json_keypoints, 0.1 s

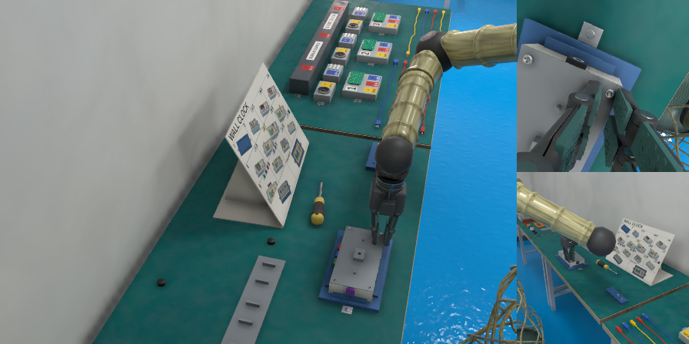R 478 -75 64, 1 2 -100, -100 -7 -1, 16. Base. Camera 480 1161 1105, 20 -79 -58, -97 -25 0
{"arm": {"points": [476.7, -76.7, 183.8, 495.5, -73.4, 64.0, 459.9, -75.9, 63.7]}, "base": [0.0, 0.0, 0.000]}

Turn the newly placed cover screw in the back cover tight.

{"arm": {"points": [471.4, -79.9, 184.6, 485.6, -67.9, 64.7, 455.1, -86.5, 64.6]}, "base": [-0.1, 0.0, 0.000]}
